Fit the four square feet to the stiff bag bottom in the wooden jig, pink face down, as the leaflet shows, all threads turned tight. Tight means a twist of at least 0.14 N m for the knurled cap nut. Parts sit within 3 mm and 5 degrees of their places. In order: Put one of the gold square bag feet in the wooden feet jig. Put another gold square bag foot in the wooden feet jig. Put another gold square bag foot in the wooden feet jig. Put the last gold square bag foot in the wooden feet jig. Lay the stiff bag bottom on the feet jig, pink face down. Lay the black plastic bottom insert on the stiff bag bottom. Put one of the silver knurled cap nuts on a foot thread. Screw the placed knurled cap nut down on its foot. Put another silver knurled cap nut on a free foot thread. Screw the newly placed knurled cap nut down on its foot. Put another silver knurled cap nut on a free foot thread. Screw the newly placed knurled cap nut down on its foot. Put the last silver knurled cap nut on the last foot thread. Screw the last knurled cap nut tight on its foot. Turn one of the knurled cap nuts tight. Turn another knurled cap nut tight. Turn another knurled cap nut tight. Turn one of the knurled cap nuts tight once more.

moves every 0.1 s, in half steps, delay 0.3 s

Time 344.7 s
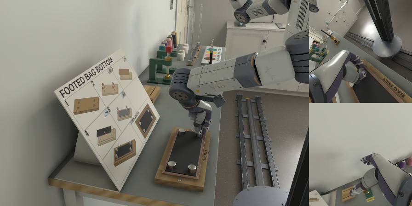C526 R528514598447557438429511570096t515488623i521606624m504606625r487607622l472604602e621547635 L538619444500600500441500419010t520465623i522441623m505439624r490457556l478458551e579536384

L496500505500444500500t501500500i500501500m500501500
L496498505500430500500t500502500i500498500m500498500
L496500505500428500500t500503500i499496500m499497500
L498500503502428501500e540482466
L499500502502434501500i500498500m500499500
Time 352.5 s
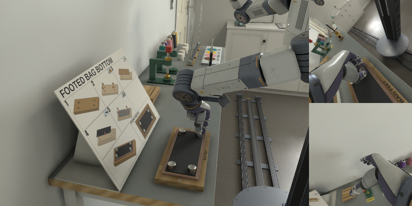C526 R527514598447557438429511570096t515488623i521606624m504606625r487607622l472604602e621547635 L537619444499600500451500413012t523466623i524439625m504440624r490457556l478458550e581535382

Lt499501500
hold
hold
Lt498502500i500499500m500499500r500501502l500501501
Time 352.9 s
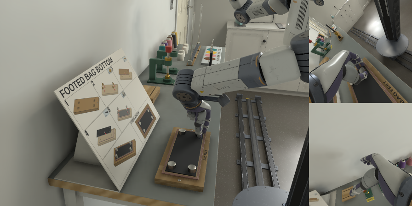C526 R528514598447557437429511570096t515488623i521606624m504606625r487607622l472604602e621547635 L537619444500600500451500413020t522470623i525435625m504435624r490457556l478458550e581535382

L500492497t496503501i500498501m501498501r500503503l501502505
L499476494500498500500t495503501i499498501m501498501r500501505l500502504
L492472468500488500500t496502501m501498501r500501503l501502504
L482480429500472500500t497501500i499499500r499499505l500501504
L474492398498458499500m501499500r500501505e546488462
L471498385500452500500r500501505l500499503e551484461
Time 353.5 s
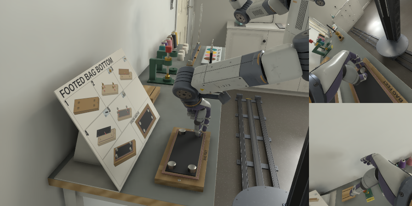C526 R527514598447557437429511570096t515488623i521606624m504606625r487607622l472604602e621547635 L537617444500600500452500412024t519473624i525433626m505434625r490459559l478460554e582534382

L468500383500448500500l501500502
L469500375500446500500t499500500
L470504387500452500500
L477512410500464500500
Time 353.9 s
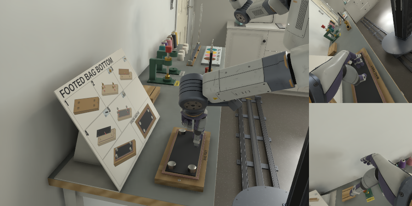C526 R528514598447557437429511570096t515488623i521606624m504606625r487607622l472604602e621547635 L532614422500600500481500402026t516474624i524432626m506432625r490460565l478461558e590532374

L487520446499480502500
L493524477499492502500
L498518496
L500510503
